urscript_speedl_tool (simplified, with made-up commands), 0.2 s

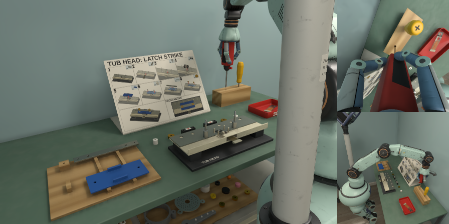R 265 208 1088, -5 100 4, 48 6 -88, 36, tips 0 -21 143, 25 -3 142, -9 30 142. Base. Camera 422, -2 39 92, 100 4 0

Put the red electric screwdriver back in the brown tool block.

speedl(in_tool([0.005, -0.002, 0.022, 0.02, -0.08, -0.03]), a=5)
rq_move(218)
set_thumb([0.000, 0.000, 0.000])
set_index([0.000, 0.000, 0.000])
set_middle([0.000, 0.000, 0.000])
set_base([0.000, 0.000, 0.00])
